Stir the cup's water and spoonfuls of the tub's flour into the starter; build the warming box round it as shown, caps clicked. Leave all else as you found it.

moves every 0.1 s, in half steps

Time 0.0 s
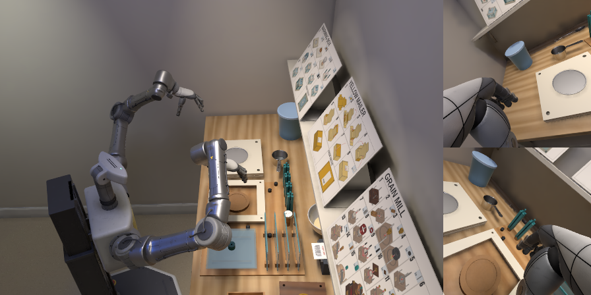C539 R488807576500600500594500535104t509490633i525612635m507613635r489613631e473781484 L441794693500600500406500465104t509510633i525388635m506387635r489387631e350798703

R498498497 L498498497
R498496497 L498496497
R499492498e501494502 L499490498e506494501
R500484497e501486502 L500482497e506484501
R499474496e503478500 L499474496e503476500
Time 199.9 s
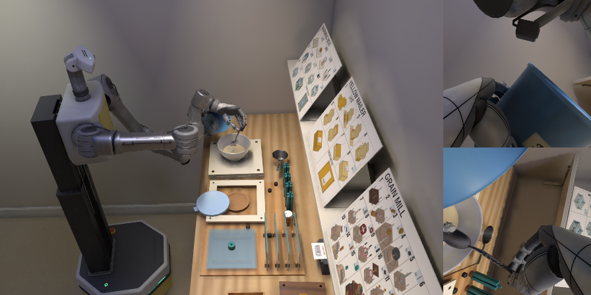C539 R503794652546553429581507558002t517542634i525560635m507560633r489557631e445756587 L463815696574541554512571431104t508514630i525378628m507379631r489381629e369842707

R505492486514490502500t494518493 Lt494473502
R506488482518488501500t494518493 Lt494473502
R511484479521486501500t494518493e499494440 Lt494473502
R513482475525482503500t494518493 Lt494473502
R513480475528480504500t494518493 Lt494473502
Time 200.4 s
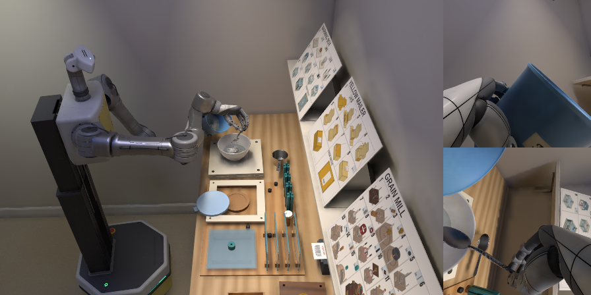C539 R505792649552563443575499566002t517542634i525560635m506560633r489557631e445756572 L463815696574540554512571431104t508514630i525378628m507379631r489381629e369842707

R513480475528480504500t494518493 Lt494473502
R510482480529484508500t494518493 Lt494473502
R504482489528490514500t494518493 Lt494473502
R499484498529496518500t494518493 Lt494473502
R497484502529498521500t494518493 Lt494473502
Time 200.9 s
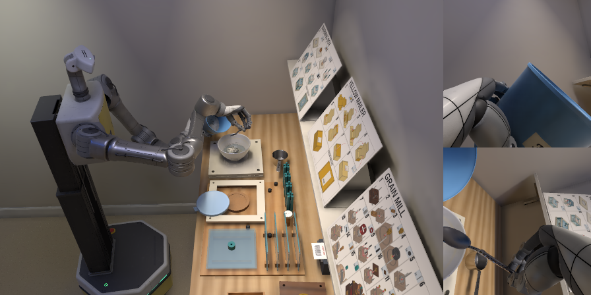C539 R508788646551581472566485573002t517542634i525560635m506560633r489557631e442757557 L463815696574540554512571431104t508514630i525378628m507379631r489381629e369842707

R495486504527500522500t494518493 Lt494473502
R495486504526500520500t494518493 Lt494473502
R495488504524500517500t494518493 Lt494473502
R495490504519500515500t494518493e496500488 Lt494473502
R495492504515500513500t494518493 Lt494473502
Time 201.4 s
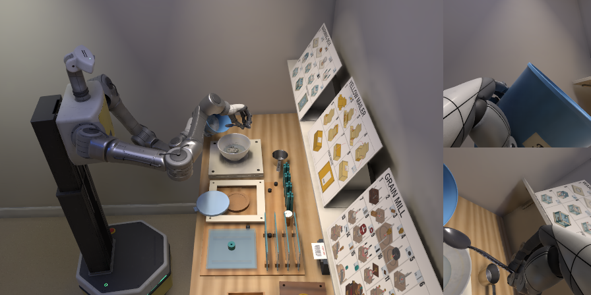C539 R507786647536593490569481570002t517542634i525560635m506560633r489557631e441758552 L463815696574540554512571431104t508514630i525378628m507379631r489381629e369842707

R494492502512500509500t494518493 Lt494473502
R496496501506500505500t494518493 Lt494473502
Rt494518493 Lt494473502
Rt494518493 Lt494473502
Rt494518493 Lt494473502
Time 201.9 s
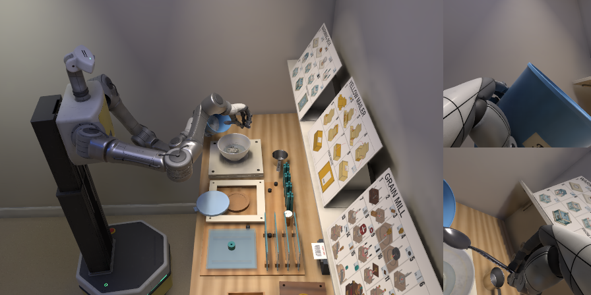C539 R507785648530595497570480569002t517542634i525560635m506560633r489557631e440758551 L463815696574540554512571431104t508514630i525378628m507379631r489381629e369842707

Rt494518493 Lt494473502
R491500507499500498500t494518493 Lt494473502
R479508522496500495500t494518493 Lt494473502
R467520536491500492500t494518493 Lt494473502
R455528550486500488500t494518493 Lt494473502
